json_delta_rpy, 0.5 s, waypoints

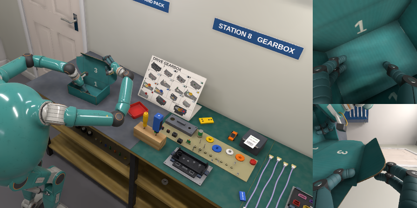R 637 -151 237, 29 95 -9, -5 10 99, 39, tips 0 -29 129, 12 28 131, -12 26 130. L 551 -46 22, 39 -16 -91, -48 -88 -5, 85, tips 0 51 146, 12 -50 147, -12 -50 147. Base. Camera -694 -1099 1273, 71 29 -64, 44 -89 9

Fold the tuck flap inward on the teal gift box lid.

{"right": {"position": {"x": -20.1, "y": -4.4, "z": -35.0}, "rotation": {"roll": -3.3, "pitch": -10.8, "yaw": 1.1}, "grip": 0.35, "thumb": {"thumb_x": 0.0, "thumb_y": -2.6, "thumb_z": -0.1}, "index": {"index_x": 0.0, "index_y": 0.5, "index_z": -0.5}, "middle": {"middle_x": 0.0, "middle_y": 2.3, "middle_z": 0.6}}, "left": {"position": {"x": 0.7, "y": 2.7, "z": -16.0}, "rotation": {"roll": 0.5, "pitch": 0.6, "yaw": -0.7}, "thumb": {"thumb_x": 0.0, "thumb_y": 0.0, "thumb_z": 0.3}, "index": {"index_x": 0.0, "index_y": -0.1, "index_z": 0.2}, "middle": {"middle_x": 0.0, "middle_y": 1.8, "middle_z": 1.2}}, "base": {"forward": -0.2, "left": -0.1, "turn_left": -0.1}}
